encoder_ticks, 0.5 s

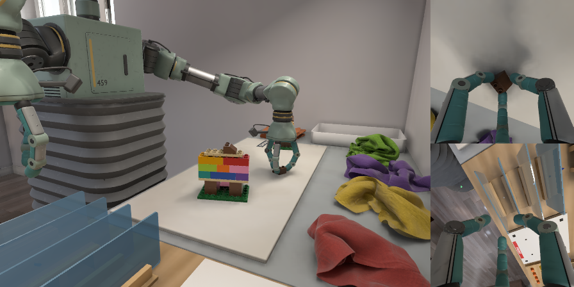R joints 130 83 -123 130 -119 113 -116, 322 -400 190, 0 0 -100, 57 -82 0, 47, tips 0 -32 147, 28 16 147, -27 16 146. L joints 64 36 -67 84 -150 116 155, 553 237 31, 0 0 -100, -87 49 0, 34, tips 0 24 146, 22 -12 146, -22 -12 146. Torso joints 359. Base. Camera 758 -608 317, -45 86 -24, 89 46 0
3522,2997,651,3528,688,3330,723,47,0,-32,147,28,16,147,-27,16,146,2781,2453,1284,3000,342,3366,3811,34,0,24,146,22,-12,146,-22,-12,146,359,0,0,2048

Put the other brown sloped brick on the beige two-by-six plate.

3522,2997,651,3528,688,3330,723,47,0,-32,147,28,16,147,-27,16,147,2782,2454,1283,3002,342,3367,3811,9,0,13,142,4,-3,138,-5,-3,138,359,0,0,2048
